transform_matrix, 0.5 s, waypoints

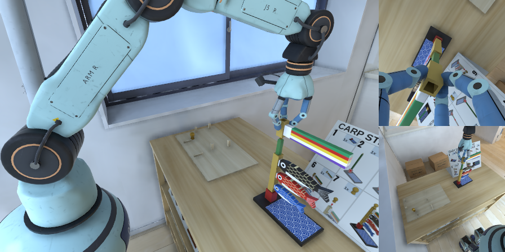R 576 -61 319, 0 6 -100, 100 8 0, 10, tips 0 -28 146, 5 2 146, -5 2 146. Base. Camera 142 -447 606, 29 83 -47, 93 -37 -7
matrix: -0.082 0.997 0.000 0.576 0.995 0.082 0.056 -0.061 0.056 0.005 -0.998 0.319; gripper: 0.010; thumb: 0.000 -0.028 0.146; index: 0.005 0.002 0.146; middle: -0.005 0.002 0.146
base: 0.000 0.000 0.000

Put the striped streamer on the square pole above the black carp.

matrix: -0.083 0.997 0.001 0.576 0.995 0.083 0.055 -0.061 0.055 0.005 -0.998 0.294; gripper: 0.025; thumb: 0.000 -0.003 0.134; index: -0.025 -0.015 0.118; middle: 0.026 -0.015 0.118
